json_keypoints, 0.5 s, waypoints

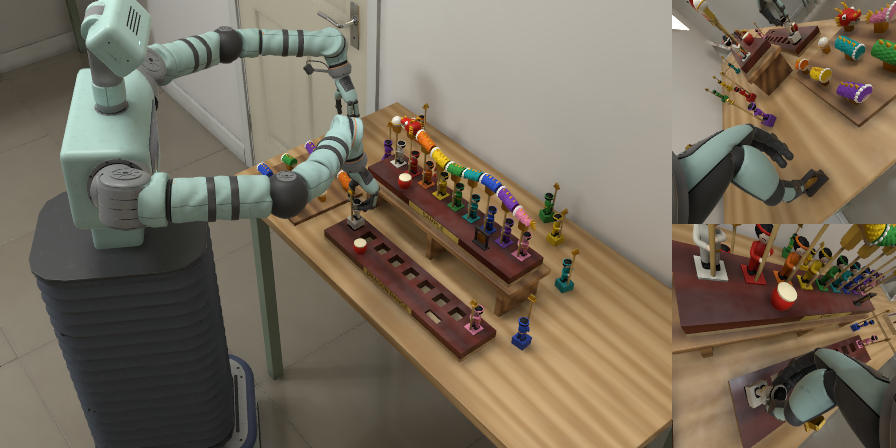R 532 14 111, -33 19 -93, 78 -50 -38, 15, tips 13 25 104, 20 52 105, 6 53 105. L 555 432 76, -10 14 -99, -53 83 17, 26, tips 13 -20 104, 20 -59 105, 5 -58 106. Base. Camera 324 -1462 1381, 8 74 -67, 99 -12 -2
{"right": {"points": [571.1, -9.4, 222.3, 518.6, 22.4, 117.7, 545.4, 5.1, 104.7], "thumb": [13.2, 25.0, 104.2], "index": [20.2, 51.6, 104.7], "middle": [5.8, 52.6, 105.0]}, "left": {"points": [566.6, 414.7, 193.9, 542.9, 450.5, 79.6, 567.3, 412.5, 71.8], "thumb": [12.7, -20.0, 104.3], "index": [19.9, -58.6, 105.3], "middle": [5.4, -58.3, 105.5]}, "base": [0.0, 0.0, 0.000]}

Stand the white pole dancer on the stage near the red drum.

{"right": {"points": [574.9, 1.3, 215.5, 524.7, 21.7, 107.9, 540.3, 10.9, 100.6], "thumb": [13.3, 34.2, 101.8], "index": [19.5, 47.9, 103.6], "middle": [5.5, 47.3, 103.1]}, "left": {"points": [566.5, 415.1, 193.8, 542.8, 450.8, 79.4, 567.1, 413.0, 71.7], "thumb": [13.0, -20.1, 105.0], "index": [19.9, -58.5, 105.8], "middle": [5.4, -58.2, 105.6]}, "base": [0.0, 0.1, 0.000]}
